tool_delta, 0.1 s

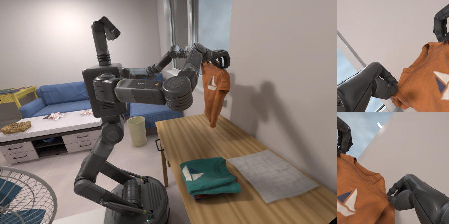R 295 119 888, 53 78 33, 66 -63 41, 0, tips 15 41 124, 25 50 125, 2 48 125, -12 47 122, -27 49 110. L 240 119 1127, 62 78 -7, -78 62 9, 0, tips 15 -39 124, 21 -49 125, 5 -49 125, -12 -47 122, -27 -49 110. Base. Camera 1362, -3 39 92, 100 7 0

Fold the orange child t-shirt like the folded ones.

R491517519499500500500t503529486i494484492m502491495r500501500l500501500 L490483518501500500501t504470485i498519491m500509495r500499500l500499500 B500500500
